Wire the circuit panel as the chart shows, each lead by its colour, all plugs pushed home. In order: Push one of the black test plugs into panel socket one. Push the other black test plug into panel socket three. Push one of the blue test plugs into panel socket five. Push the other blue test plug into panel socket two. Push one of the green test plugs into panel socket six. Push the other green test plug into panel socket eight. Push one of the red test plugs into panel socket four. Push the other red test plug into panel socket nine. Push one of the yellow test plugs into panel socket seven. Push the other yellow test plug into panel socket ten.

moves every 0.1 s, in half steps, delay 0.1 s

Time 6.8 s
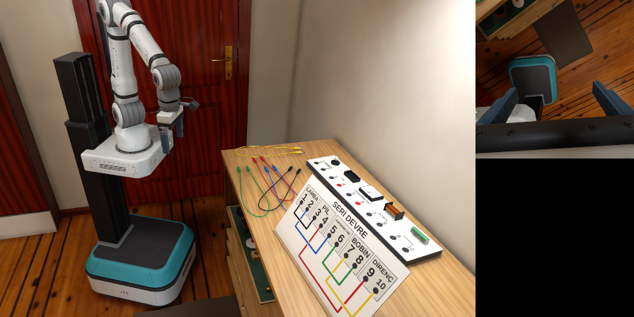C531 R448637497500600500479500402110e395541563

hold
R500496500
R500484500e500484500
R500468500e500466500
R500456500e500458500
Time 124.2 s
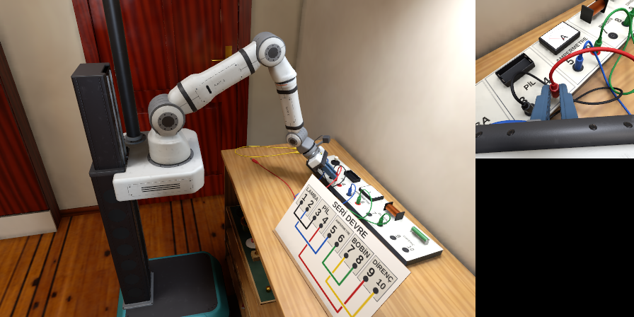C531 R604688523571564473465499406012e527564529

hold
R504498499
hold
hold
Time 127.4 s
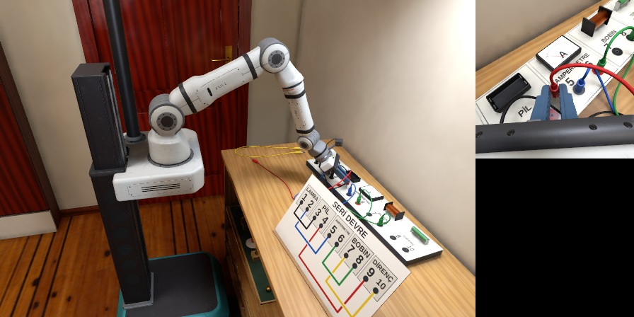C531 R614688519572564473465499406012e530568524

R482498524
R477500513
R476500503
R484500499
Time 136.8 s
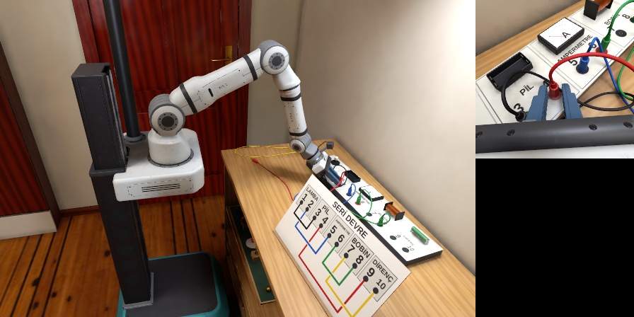C531 R608693523572564472465499406025e530570529

hold
hold
hold
R495474503501500498500
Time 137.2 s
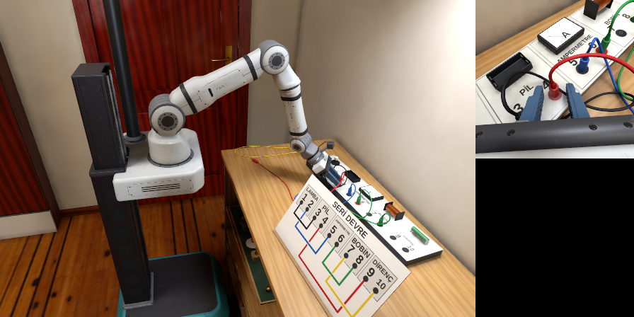C531 R608693522571564473465499406032e530570528

R494446506505500497500
R504420508517502499500
R508408509529506501500
R476422524536506512500
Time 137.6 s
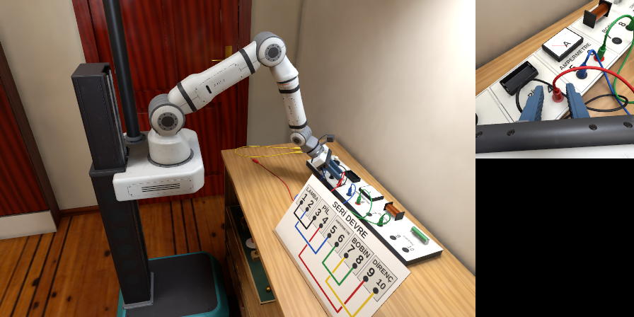C531 R608683524572565476464505407032e526561527

R430450540538502525500
R404474551540502532500
R394490554541502536500
R393500558540502540500
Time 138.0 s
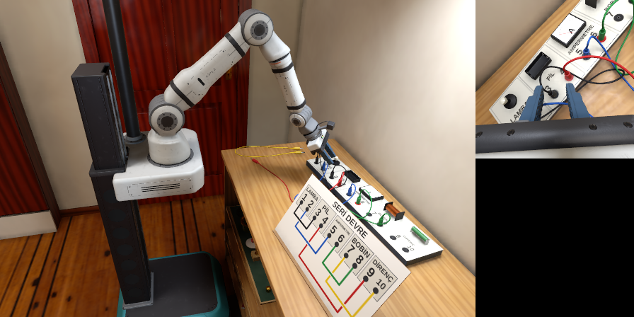C531 R596671531560580494459524412032e513544523

R392502562537502541500
R391502564536502543500
R391504566535502547500
R392504566533500548500
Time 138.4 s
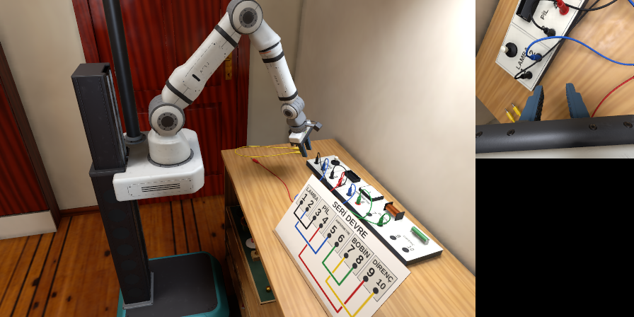C531 R572670544534592517448534421032e505537521

R396502567532500550500
R396502567530500552500
R399506564527500553500
R408520558523500554500
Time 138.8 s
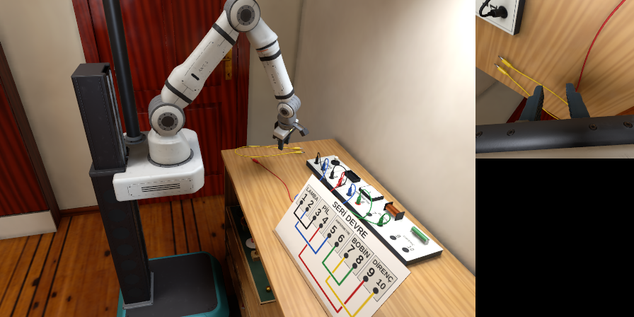C531 R549670558500592539436529429032e504536522

R420540552519500557500
R442564538516502556500
R463582524511504550500
R480574510506504533500
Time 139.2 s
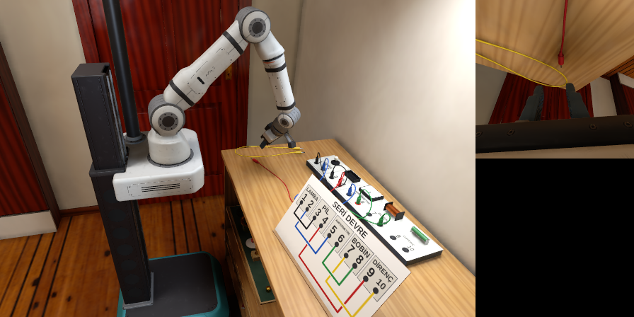C531 R532678569465579551427511433032e515548527

R492552504503502518500
R496524501
R498508499
hold
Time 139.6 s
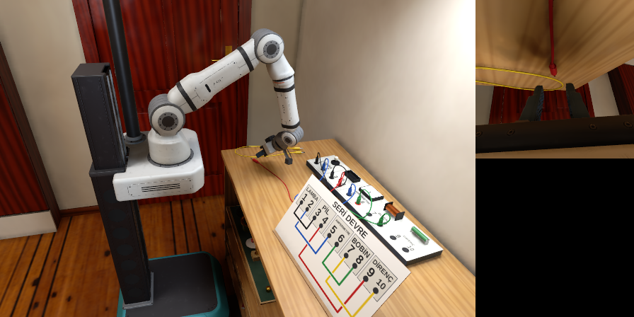C531 R529690570453570553425500434032e525562529

hold
R496512507
R489526515
R485536520501498498500
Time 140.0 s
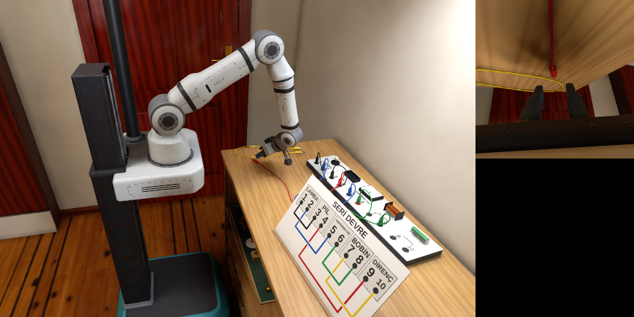C531 R529692571453571553425500434032e525562530

R485538520
R486534517500498500500
R487528513
R493518508
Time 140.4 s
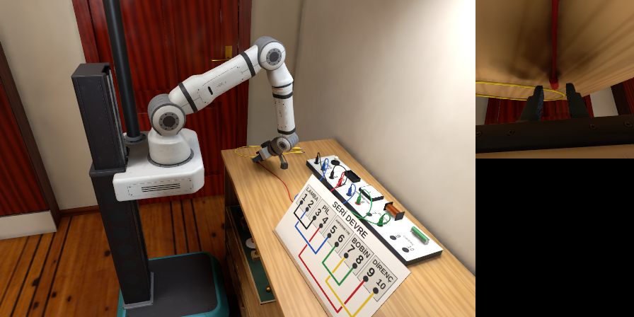C531 R526700575453571553426500433032e527569534

R496514505
R497510501
R497510501
hold
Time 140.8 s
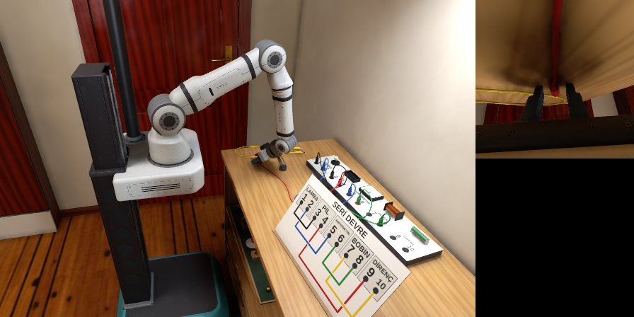C531 R525702576453571553426500433032e528571536

hold
R497506501497498501468
hold
hold
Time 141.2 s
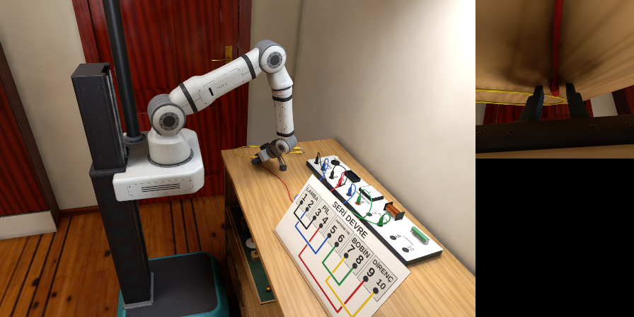C531 R525702576452571552426500433032e528572536

R496506499
hold
hold
hold
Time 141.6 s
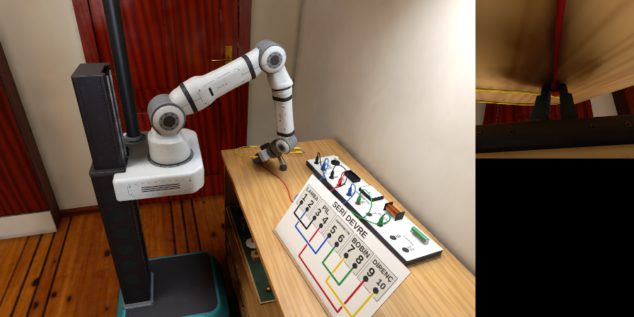C531 R525702576452571553426500433012e528572536

hold
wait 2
R496480499499498496500
R496452499501496492500
R501420496502494482500
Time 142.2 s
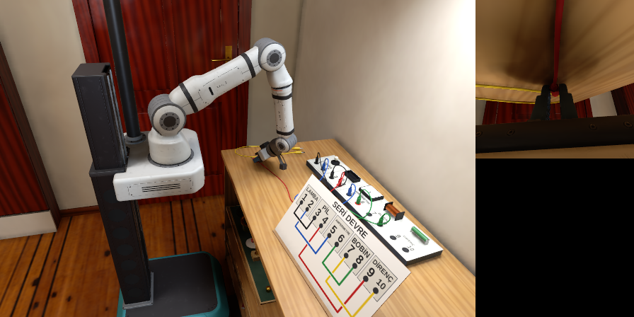C531 R525700576453572552427502432012e528570536

R507402492502492473500
R511394485502492467500
R520398477501494465500
R536412459501500465500
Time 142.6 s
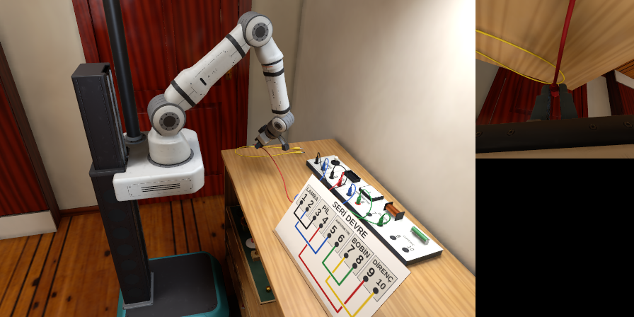C531 R527679574467579551432518429012e515549532

R553430441498506466500
R567454429496510467500
R576476422493512470500
R581490417492512474500
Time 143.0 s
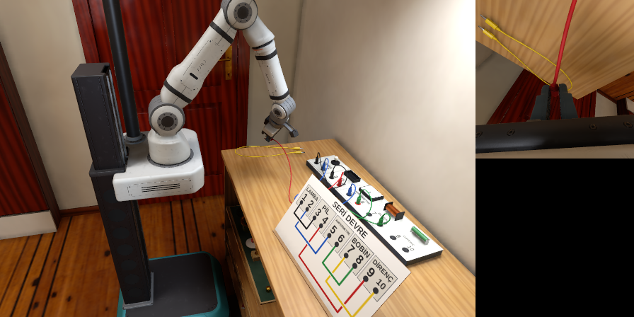C531 R539665561491585551436534431012e502534521

R584496416490512474500
R581500417487510475500
R581502417485510474500
R584502416485508476500
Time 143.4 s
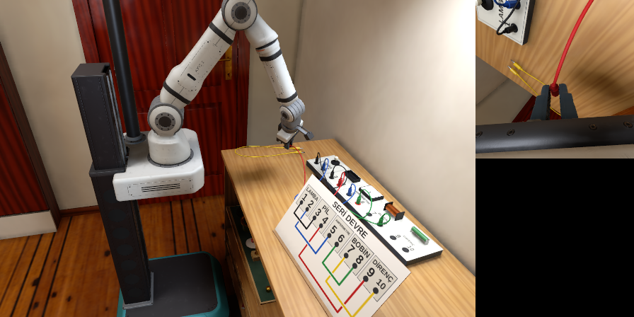C531 R558664543511589545438541434012e502533512

R584502416483506475500
R585500418482506477500
R585500418482506477500
R585502418480504477500
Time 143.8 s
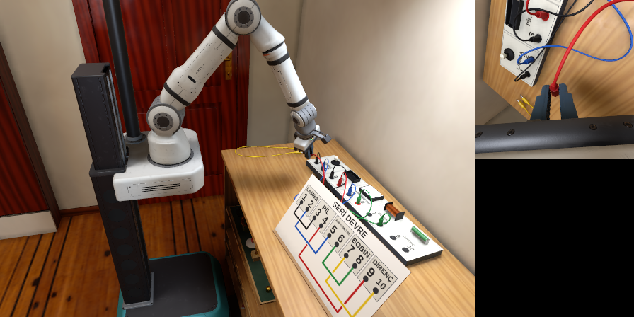C531 R576664525529590533442544431012e505535506

R586500416478504478500
R583500418477504480500
R583500418479504481500
R585502418479504481500
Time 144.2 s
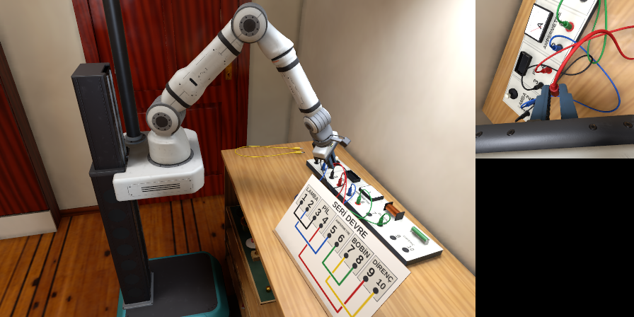C531 R595664507544588518447542426012e510539501

R585500418476504482500
R585500418476502484500
R582500421476502484500
R566500439482502486500
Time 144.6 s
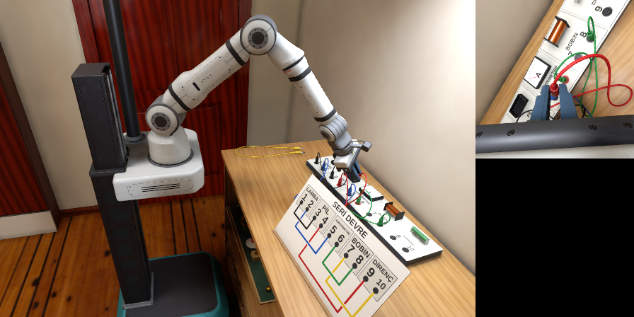C531 R613664489555583503451536421012e516546496

R547498458487502489500
R538498466488502492500
R534500465489502494500
R531502468491502495500
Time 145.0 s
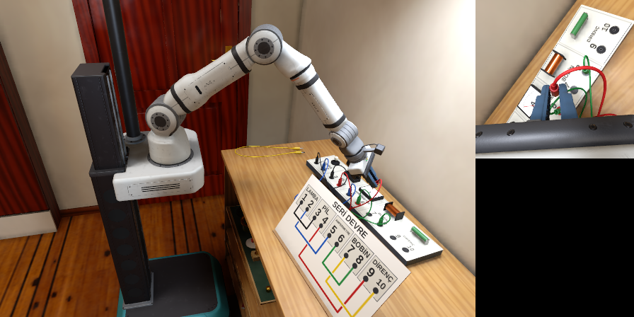C531 R623664479561579494452531418012e521552493

R525500474490502497500
R521498481492502498500
R515498486494502498500
R516498484494502500500
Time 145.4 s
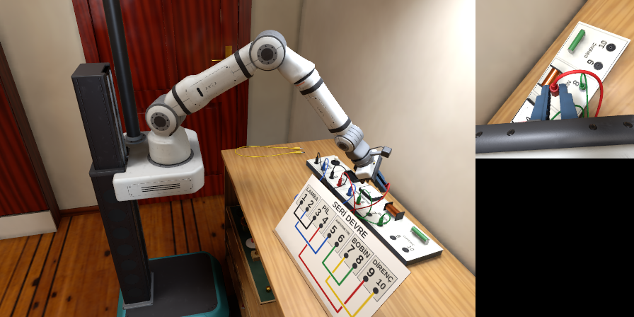C531 R628664474564576490453528416012e523556491

R516498484494502500500e505514497
R518500485494502500500e502516501
R518496485494502500500
R521482480492502498500
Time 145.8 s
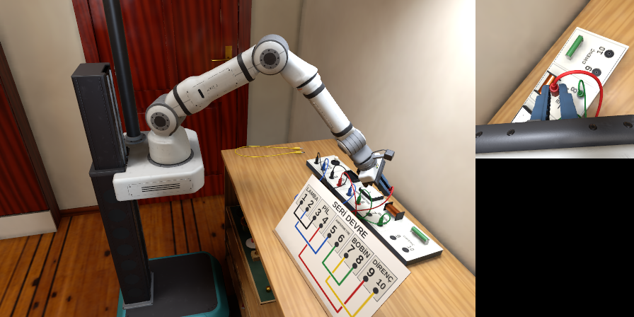C531 R631666472565575487453526416012e525559491

R521492475492502498500
R523498476492502498500
R533500458487502494500
R547498427480504489500
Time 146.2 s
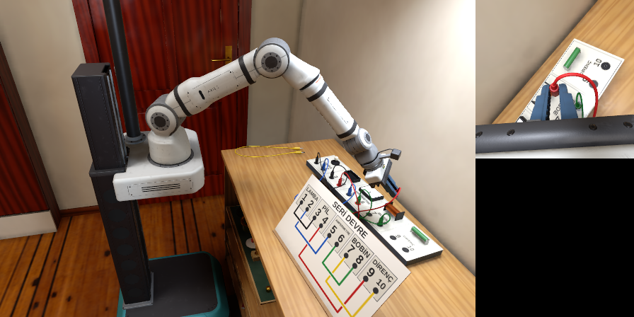C531 R636664467566573482452523415012e526561490

R517510415477508495500
R466524424477508505500
R449546450479504512500
R466578476482500515500
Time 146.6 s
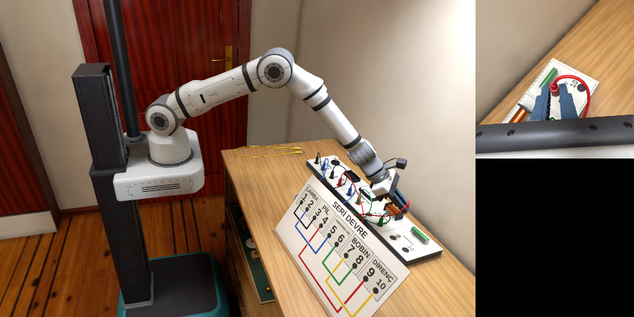C531 R635668450565569468448509415012e529566485

R489586494490498511500
R504562501494498504500
R504530501
hold
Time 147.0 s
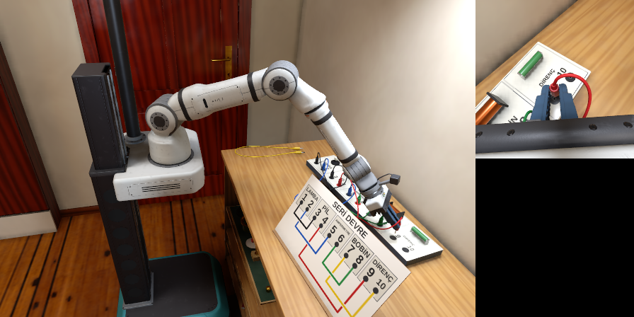C531 R633683449561570463449499414012e533575484

hold
R499500502
hold
hold
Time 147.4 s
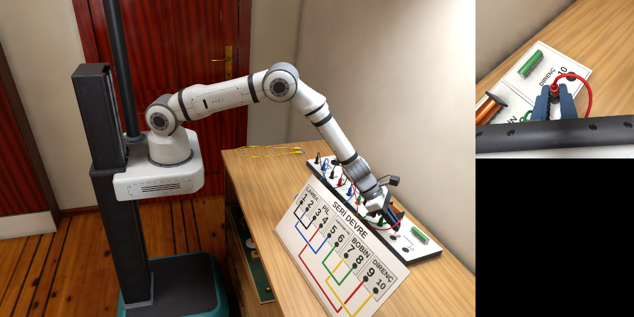C531 R634684449561570463449499414012e533577484

hold
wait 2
R501506503
R501514503
R501518503
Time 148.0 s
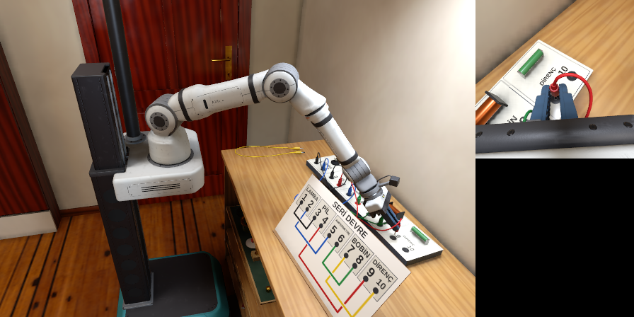C531 R634685449561570463449499414012e534577485

R500516500
R500512500
R500508500
R500508500
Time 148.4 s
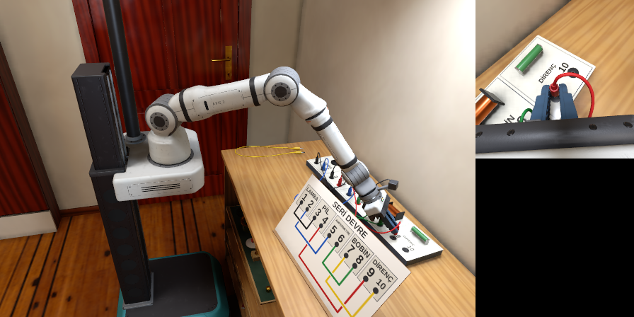C531 R634688450561570463449499414012e535580484

R498508499
hold
R501502498
R501502498499500502500
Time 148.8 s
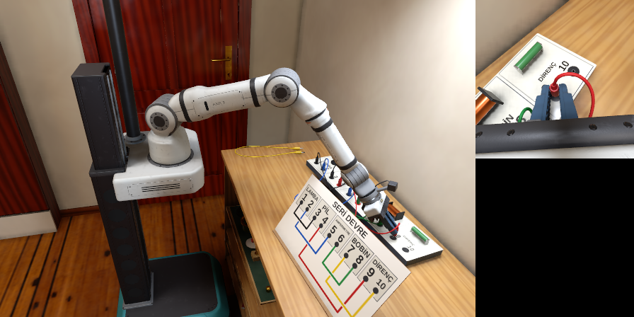C531 R634690450561570463449500414012e535581484

hold
hold
R500506500
R498514499
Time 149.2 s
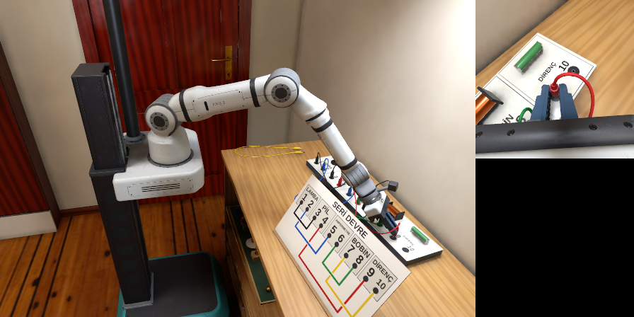C531 R634690450561571464449499414012e535581484

R498518499
R499522497
R499520497
R499524497
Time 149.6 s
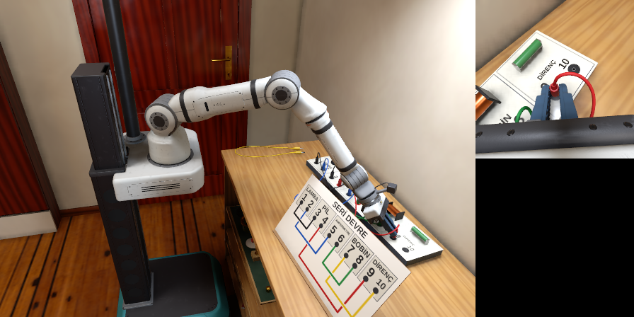C531 R634692450561570463449499414012e536583484

R499524497
R501524498
R498518499
hold
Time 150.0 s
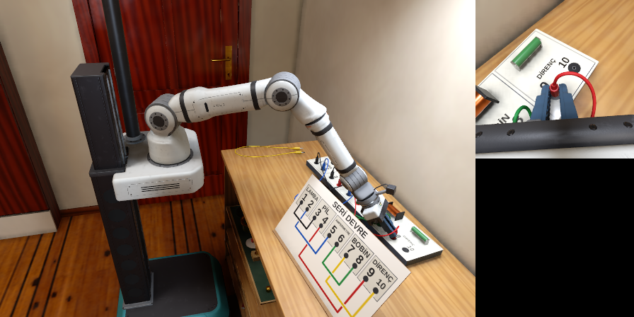C531 R634693450561570463449499414012e536584484

R498512499
R498508499
hold
hold
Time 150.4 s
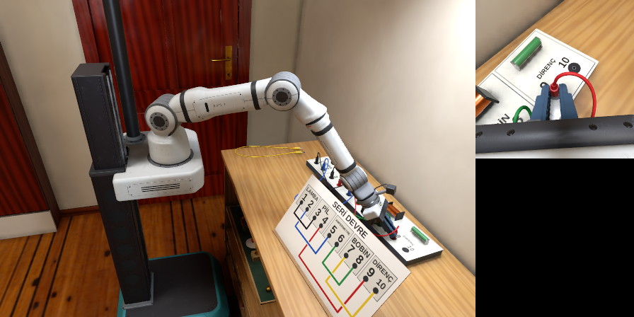C531 R634693450561570463449499414012e536584484

R498506499
R498504499501500503520
R498502499
hold
R500498500
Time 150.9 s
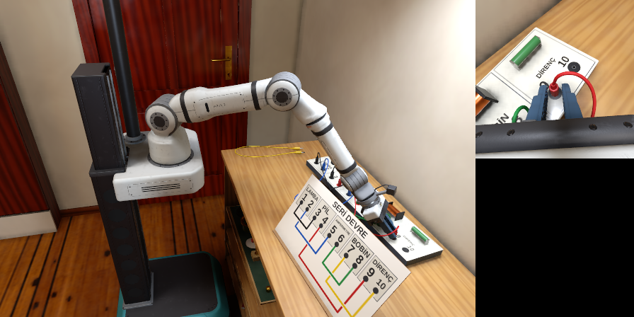C531 R634693449560571463449499414025e536584484

hold
hold
R494474504500498500500
R487446508498494499500
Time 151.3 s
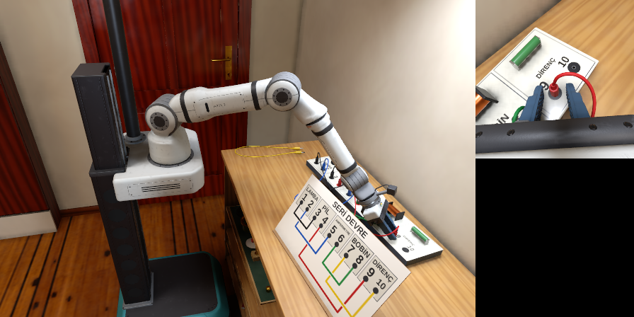C531 R634693449560571463449499414032e536584484

R484416512494486500500
R481400513489478501500
R483390513485470501500
R484390516484466503500
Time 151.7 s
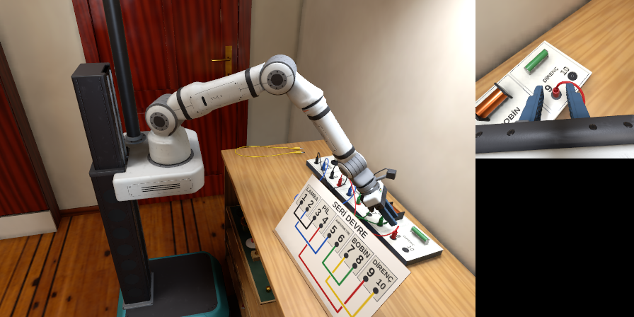C531 R631677452564569466458495409032e530569485

R483392526482464505500
R481402540479462506500
R473424565480460510500
R464452585481456515500
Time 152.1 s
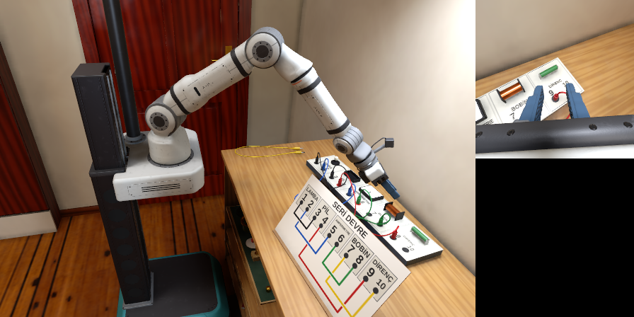C531 R627654458570567475484481403032e519551487

R461476601479454519500
R461492607479452519500
R461500609479452519500
R461502607477452518500
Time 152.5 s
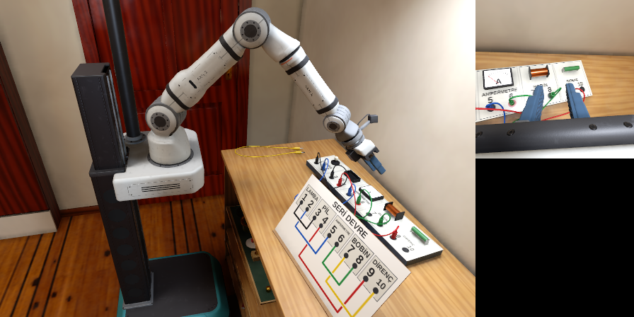C531 R618647478568572488520466408032e511541495

R467500596478456516500
R470500587481462513500
R472500586479462512500
R467500595475458513500
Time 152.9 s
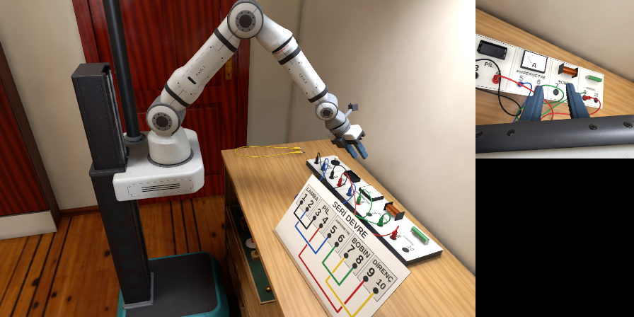C531 R610647499562578498553456427032e507536502

R465498602473454512500
R462500603472452510500
R463502602470450507500
R463502602471450505500
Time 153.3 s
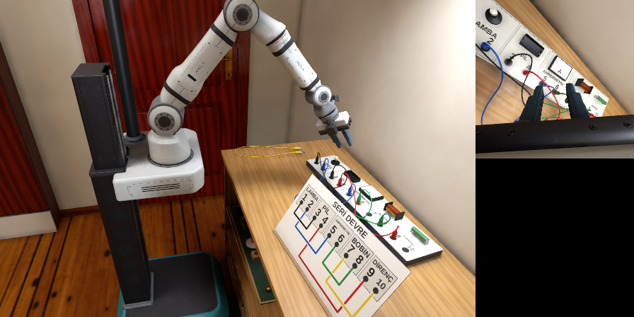C531 R602647520556583502576450459032e503533512

R464502600471452505500
R464502598470452503500
R464502598470452501500
R464500598471452499500
